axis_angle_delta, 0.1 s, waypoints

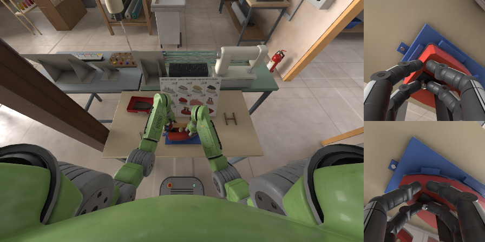R 441 -71 89, 9 7 -99, -56 83 0, 5, tips 18 -11 146, 18 10 146, -18 12 146, -18 -12 146. L 471 83 89, -10 -7 -99, 57 -82 0, 3, tips 18 9 146, 18 -10 146, -18 -12 146, -18 12 146. Base. Head 0 60. Camera 99 0 827, 50 0 -87, 0 -100 0

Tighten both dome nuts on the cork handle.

right position: 0.0 0.0 -0.1; rotation: -0.02 0.07 1.00 1.4; gripper: 1.6; thumb: 0.0 -0.5 0.0; index: 0.0 0.7 0.0; middle: 0.0 0.4 0.0; ring: 0.0 -0.3 0.0
left position: 0.0 0.0 0.0; rotation: 0.01 -0.04 1.00 1.3; gripper: 1.5; thumb: 0.0 0.6 0.1; index: 0.0 -0.6 0.1; middle: 0.0 -0.4 0.0; ring: 0.0 0.3 0.1
base: 0.0 0.0 0.0
head: 0.0 -0.1
